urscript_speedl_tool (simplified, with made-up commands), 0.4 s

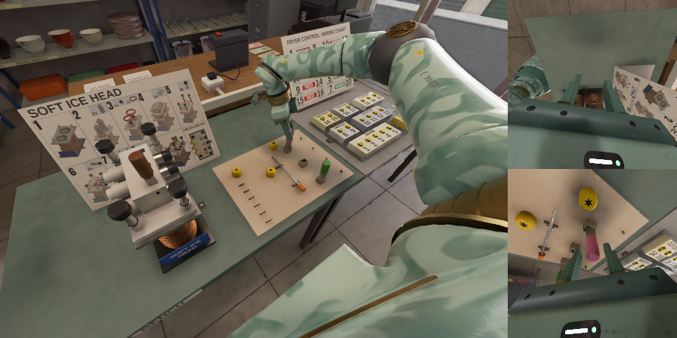R 124 424 525, 36 93 -8, 20 0 98, 40. L -478 247 154, 1 100 0, -30 1 95, 41. Base. Camera 518, 0 76 65, 100 0 0

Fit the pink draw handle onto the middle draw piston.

right: speedl(in_tool([0.006, -0.001, 0.014, 0.00, 0.00, 0.00]), a=5)
right: rq_move(162)
left: speedl(in_tool([0.000, 0.000, 0.000, 0.00, 0.00, 0.00]), a=5)
left: rq_move(161)
set_base([0.000, 0.000, 0.000])
